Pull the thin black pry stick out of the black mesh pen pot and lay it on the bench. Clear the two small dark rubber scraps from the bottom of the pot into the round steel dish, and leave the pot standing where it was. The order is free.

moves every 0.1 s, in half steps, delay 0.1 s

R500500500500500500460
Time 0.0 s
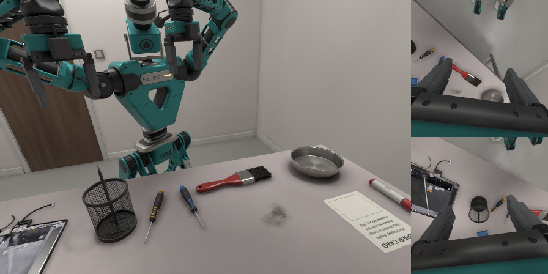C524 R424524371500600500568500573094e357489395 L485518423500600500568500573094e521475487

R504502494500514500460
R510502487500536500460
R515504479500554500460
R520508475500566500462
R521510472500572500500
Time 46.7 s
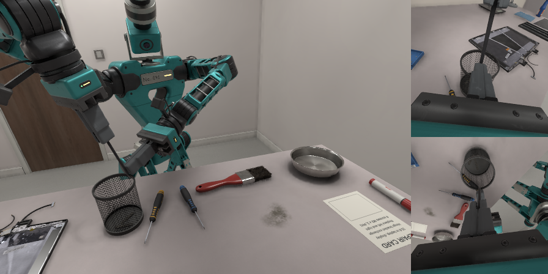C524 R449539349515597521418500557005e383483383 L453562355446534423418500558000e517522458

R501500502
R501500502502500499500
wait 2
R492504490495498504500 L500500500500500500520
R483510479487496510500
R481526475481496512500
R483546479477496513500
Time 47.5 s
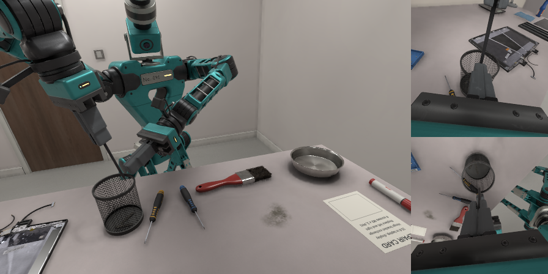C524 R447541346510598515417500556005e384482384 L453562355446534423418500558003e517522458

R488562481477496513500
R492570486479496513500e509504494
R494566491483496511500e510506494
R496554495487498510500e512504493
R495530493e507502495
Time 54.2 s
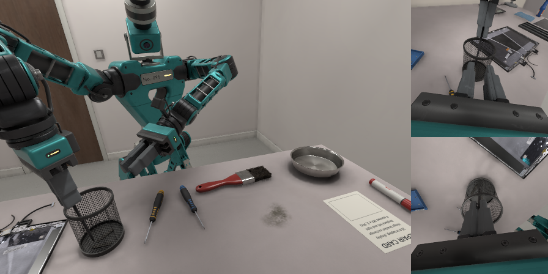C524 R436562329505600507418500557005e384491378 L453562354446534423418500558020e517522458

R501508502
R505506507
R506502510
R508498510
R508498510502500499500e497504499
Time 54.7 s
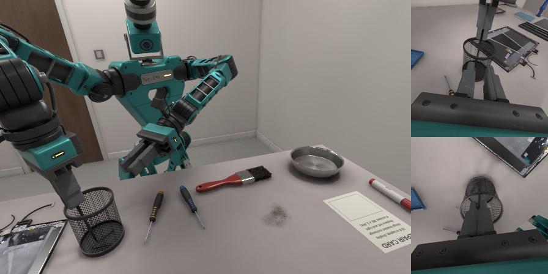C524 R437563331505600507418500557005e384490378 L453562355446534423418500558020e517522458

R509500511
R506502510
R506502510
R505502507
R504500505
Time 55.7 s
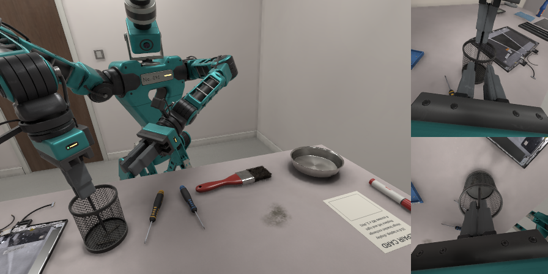C524 R440561336505600507418500557005e383489379 L453562355446534423418500558020e517522458

R507484512
R507484512
R510484513
R512486514
R510488515
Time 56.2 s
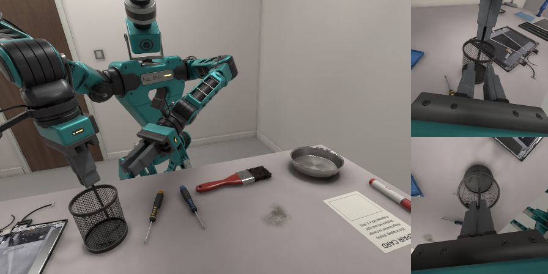C524 R442556339505600507418500557005e384486381 L453562355446534423418500558020e517522458

R510490515
R510494513
R509496511
hold
R501498502
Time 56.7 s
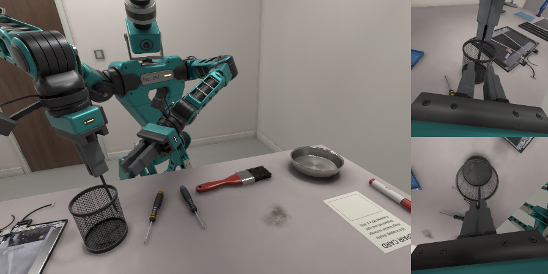C524 R445554343505600507418500557005e384485382 L453562355446534423418500558020e517522458

hold
hold
R482506477493500505500
R464514454487500510500
R462528453484500513500
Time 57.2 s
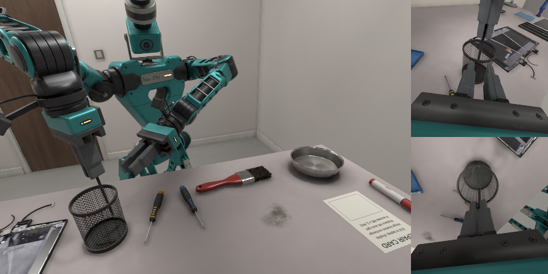C524 R441555338502600503418500557005e384485382 L453562355446534423418500558020e517522458

R467538461484500513500
R479526476490500508500
R488510486
R488500486
R488500487
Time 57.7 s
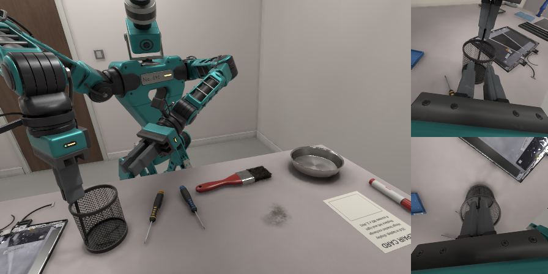C524 R435561331495600495418499557005e385486381 L453562355446534423418500558020e517522458

R503498503498500501500
R519498520
R524502527496500500500
R521512524e501498502
R512512514
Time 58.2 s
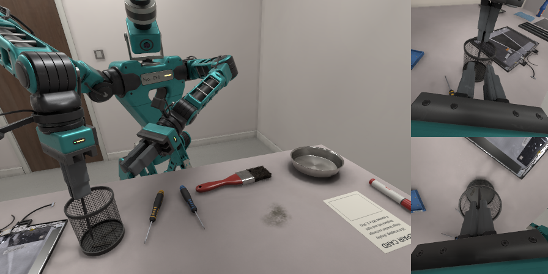C524 R439562335495600493418500557005e386484382 L453562355446534423418500558020e517522458

R504508505
R500506500
R498506501
R500506500
hold
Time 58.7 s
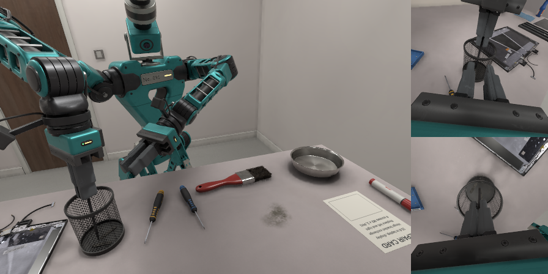C524 R439563336495600493418500557005e386485381 L453562355446534423418500558020e517522458

hold
hold
R492502490510500494500
R485498480519500488500
R485500478520500485500
R490502485515500490500
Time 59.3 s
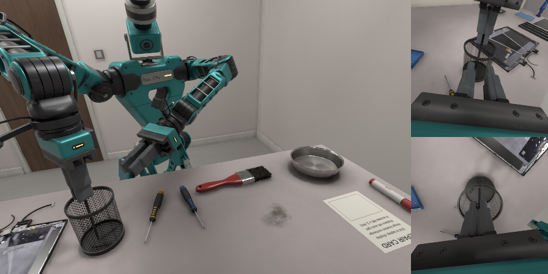C524 R437563333501600502418500557005e383490379 L453562354446534423418500558020e517522458

R499502496509500494500
R505502507
R506500510
R506500510
R507502508
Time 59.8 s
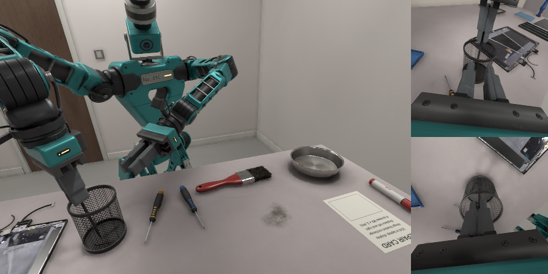C524 R438563333505600507418500557005e383490378 L453562355446534423418500558020e517522458

R506502509
R505498507
R504496505
R505492507
R506488509
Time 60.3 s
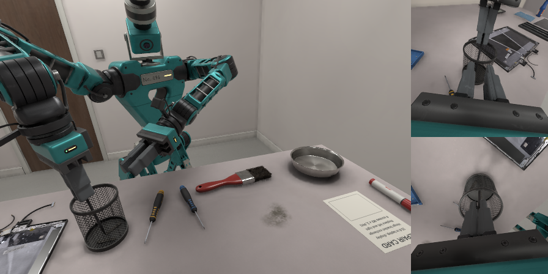C524 R439562335505600508418500557005e383490379 L453562354446534423418500558020e517522458

R506486509
R506486509
R506484510
R510484513
R510484515
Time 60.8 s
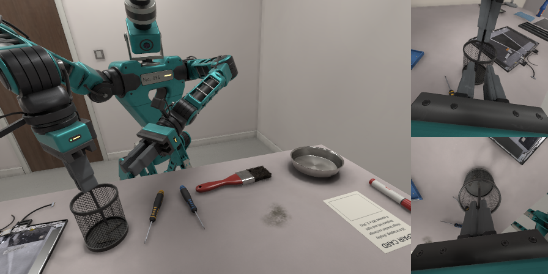C524 R441558338505600507418500557005e383487380 L453562355446534423418500558020e517522458

R510486515
R510488515
R510490515
R510492513
R509494511
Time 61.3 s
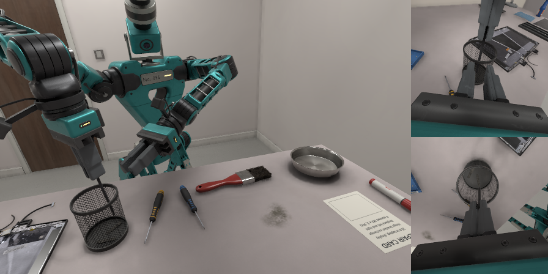C524 R444555342505600507418500557005e384485382 L453562355446534423418500558020e517522458

hold
hold
hold
R483508474493500505500
R466516453487500510500
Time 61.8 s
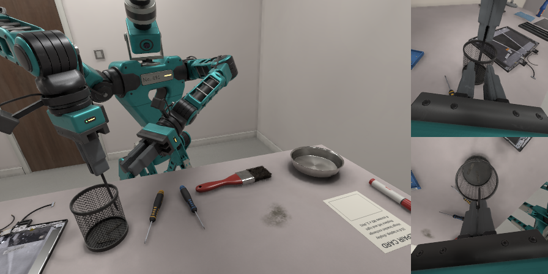C524 R444554342505600507418500557005e384485382 L453562355446534423418500558020e517522458

R465528451483500511500
R472536462483500511500
R483524474490500506500
R490508485e498508494
R491502489e494508496
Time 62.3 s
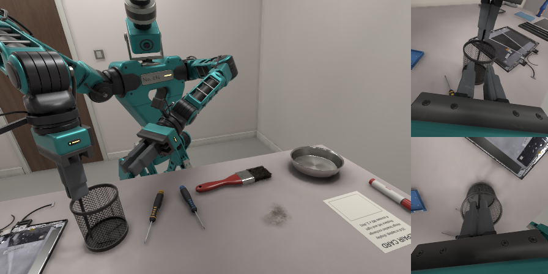C524 R437561332496600495418500557005e385486381 L453562355446534423418500558020e517522458

R491500489e497506497
R490500487e499506496
R492500490e499506496
R503498503507500495500
R513498516513500490500
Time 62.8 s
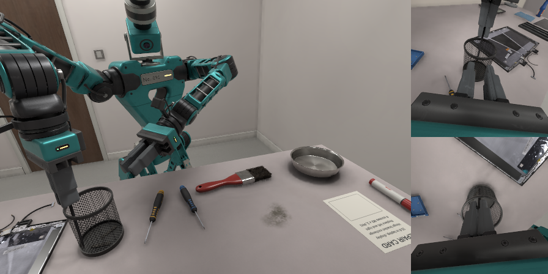C524 R435561329497600496418500557005e384488380 L453562355446534423418500558020e517522458

R510504515515500490500
R504508505515500490500
R500506500510500494500
R500502500
hold
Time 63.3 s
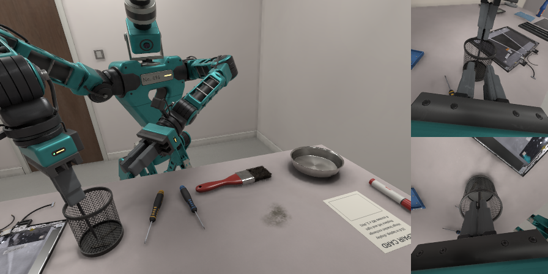C524 R436562331505600507418500557005e383491378 L453562354446534423418500558020e517522458

hold
R503504501
R505506502
R507504508
R508500510
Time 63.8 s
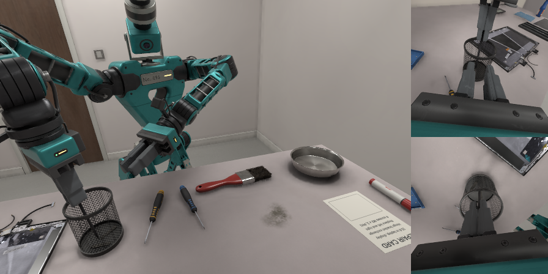C524 R437563332505600507418500557005e383491378 L453562355446534423418500558020e517522458

R506500510
R505500507
R504498505
R505494507
R505490507
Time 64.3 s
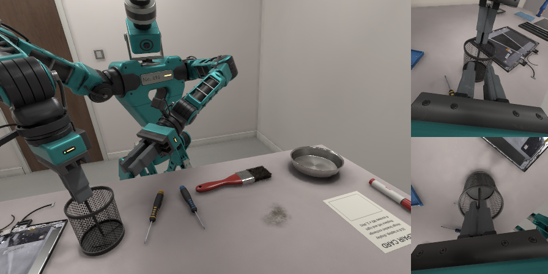C524 R439562334505600507418500557005e383490379 L453562355446534423418500558020e517522458

R505488507
R506488509
R506486510
R507484512
R510484513
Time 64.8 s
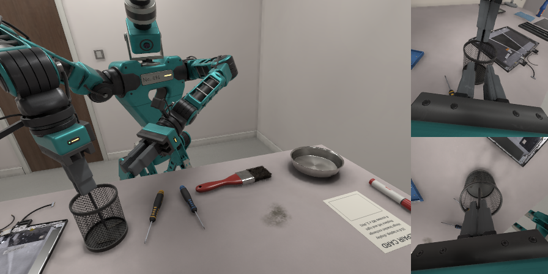C524 R440559337505600507418500557005e383488380 L453562355446534423418500558020e517522458

R510484513
R510486515
R510490515
R510492515
R510492513
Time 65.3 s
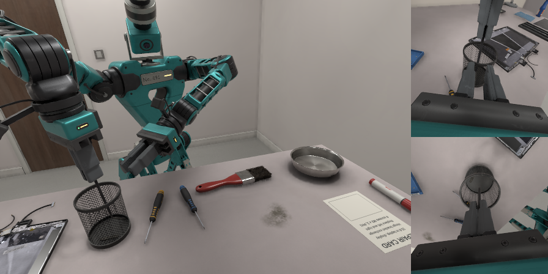C524 R443555341504600507418500557005e384485381 L453562355446534423418500558020e517522458

R509494511
R505498507
hold
hold
hold
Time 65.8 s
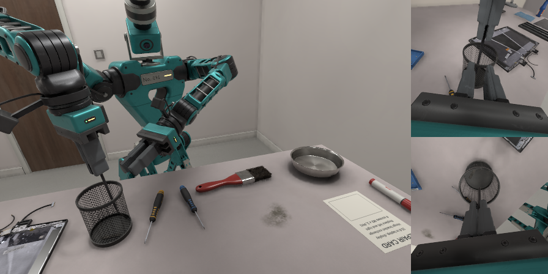C524 R445554343505600507418500557005e384485382 L453562355446534423418500558020e517522458

hold
R504500505
R506498510
R510496513
R510498513
R509500511
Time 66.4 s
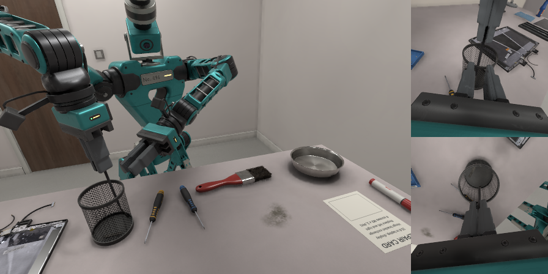C524 R446553345505600507418500557005e385483383 L453562355446534423418500558020e517522458

R506500510
R503500507
hold
hold
hold
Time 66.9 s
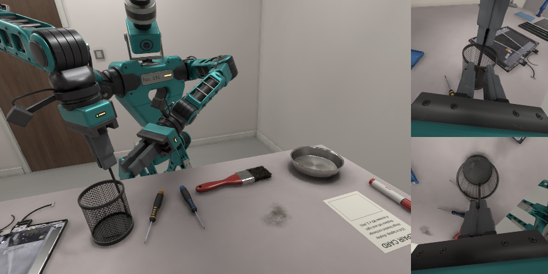C524 R447553347505600507418500557005e385483383 L453562355446534423418500558020e517522458

R500502500
R503502501
hold
R501500502
R501500502
hold
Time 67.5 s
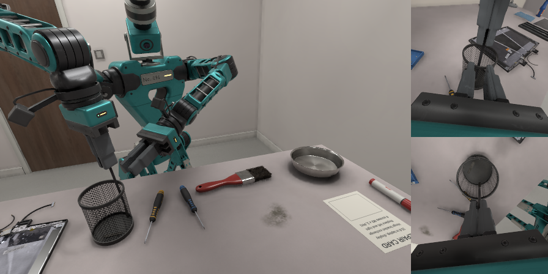C524 R448553347504600507418500557005e385483383 L453562355446534423418500558020e517522458

hold
R501498502
R501496502
R499496498
R494498490503502497500 L501500502
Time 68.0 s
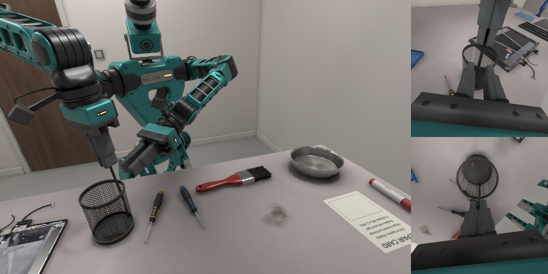C524 R448553347505600507418500557005e385483383 L453562355446534423418500558020e517522458

R489504483507502495500 L501500504
R485520480512500493500 L504502505
R488534481513500490500 L505502507
R490540485513500490500 L505502507
R491538489513500490500 L502500506
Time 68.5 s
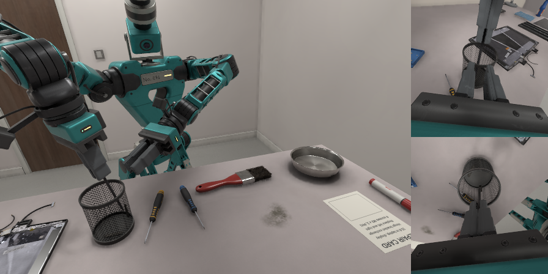C524 R444559342512598518418500557005e383490379 L454562356446534423418500558020e519522459

R495522493
hold
R500500500500500500500
R500500500
L500502500
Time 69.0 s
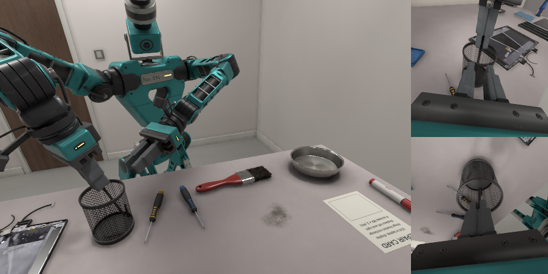C524 R444562342515597521418500558005e382492378 L454562356446534423418500558020e519521459

R501504504
R503506507
R503504507
R504502505
R503500503
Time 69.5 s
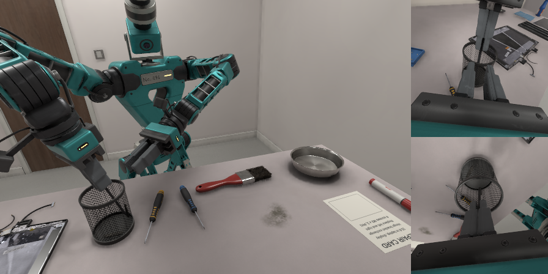C524 R444563343515597521418500558005e382492378 L454562356446534423418500558020e519522459

R501498504
R501494504
R501492504
R503490503
R503490503
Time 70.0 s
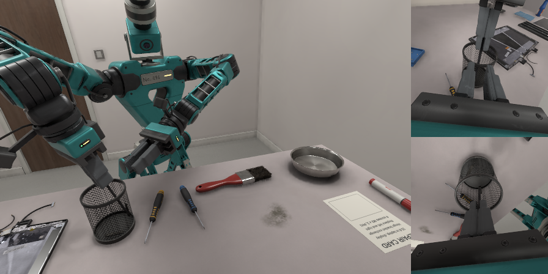C524 R445561344514597521418500558005e382491378 L454562356446534423418500558020e519522459

R503490503
R501490504e496504500
R501490504
R501490504
R503490503
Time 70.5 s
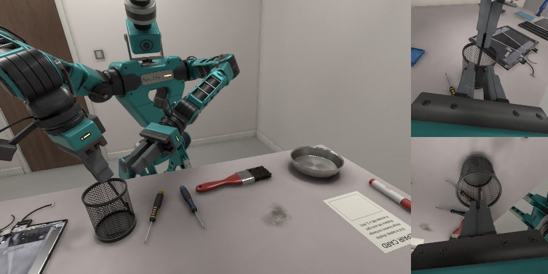C524 R445558345515597521418500558005e381491379 L454562356446534423418500558020e519522459

R503490503
R503490503
R501490504
R501490504
R501490504
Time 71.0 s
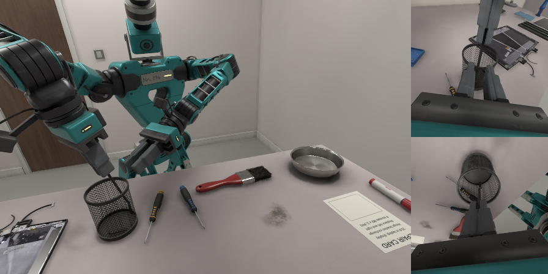C524 R446556346515597521418500558005e382490379 L454562356446534423418500558020e519522459

R503490503
R504490505
R503490503
R501490504
R501492504
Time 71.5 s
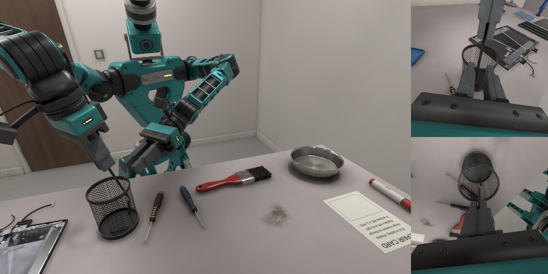C524 R447553346515597521418500558005e382489380 L454562356446534423418500558020e519522459

R503492503
R503490503
R501490504
R501490504
R501490504
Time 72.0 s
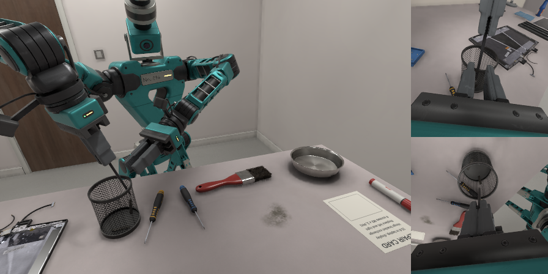C524 R448550347515597521418500558005e382488381 L454562356446534423418500558020e519522459

R503490503
R503490503
R501490504
R501490504
R503492503
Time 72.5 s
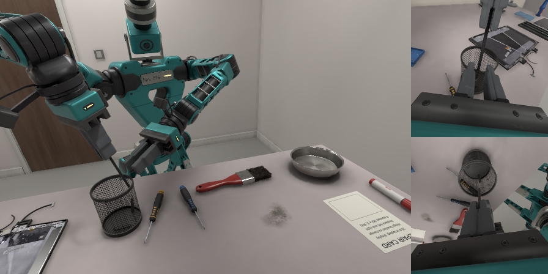C524 R448547348515597521418500558005e382486381 L454562356446534423418500558020e519522459

R503492503
R502490506
R502490506
R503490503
R503490503
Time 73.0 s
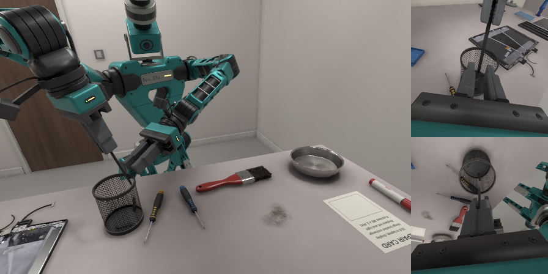C524 R449545349515597521418500558005e382485382 L454562356446534423418500558020e519522459

R501490504
R501490504
R503490503
R503490503
R501490504
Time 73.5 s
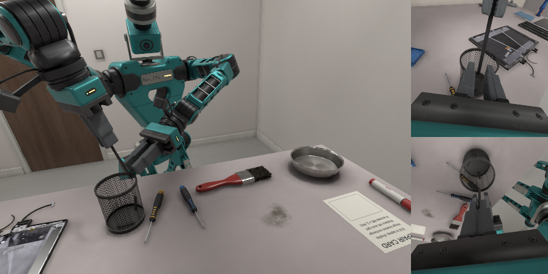C524 R450542350515597521418500558005e383484383 L454562356446534423418500558020e519522459

R501492504 L500500500500500500497
R503492503
R503490503
R501492504 L500500500500500500497
hold
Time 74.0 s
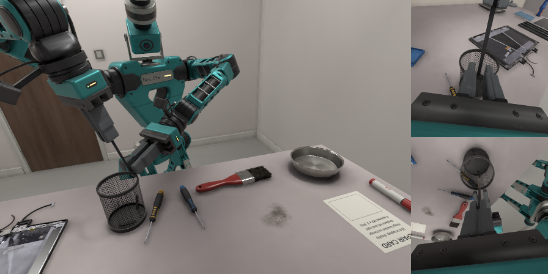C524 R450540351515597521418500558005e383483384 L454562356446534423418500558014e519522459

R501500502 L500500500500500500497
hold
L500500500500500500497
hold
L500500500500500500497
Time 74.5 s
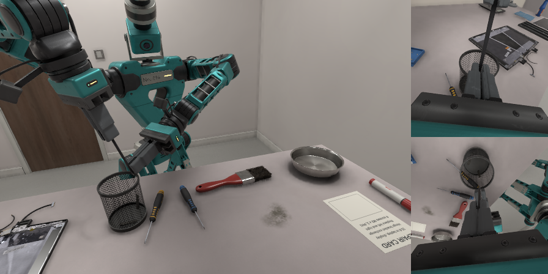C524 R450540351515597521418500558005e383483384 L454562356446534423418500558006e519522459

hold
L500500500500498500515
hold
L500500500500500500500
hold
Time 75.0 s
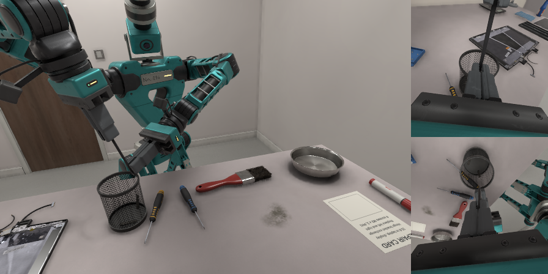C524 R450540351515597521418500558005e383483384 L454562356446534423418500558019e519521459

hold
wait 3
R500502500500498500500 L501498502
R500506494500492500500 L510494513
R497508488502484499500 L519488527
R495516483502476499500 L528482536
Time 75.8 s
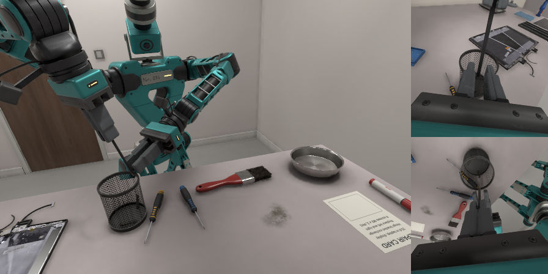C524 R450540350514597522416500554005e384484382 L455561359446534423418500557020e522518462

R494526479502470499500 L529482540
R494536474502468499500 L526486537
R496542474502466499500 L520488529
R497548475502464499500 L510492515
R497552477500466500500
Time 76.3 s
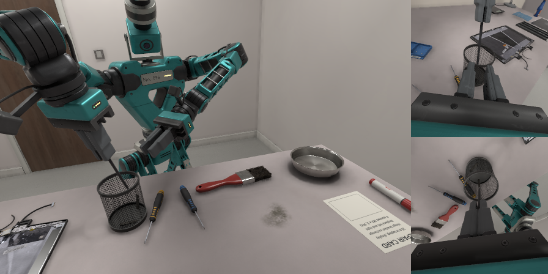C524 R449549344507596528403499526005e391490377 L462557368446534423418500557020e529512468

R499552481499468498500
R504548488501470497500
R504540494502476499500
R503530497500482500500
R501516497500490500500
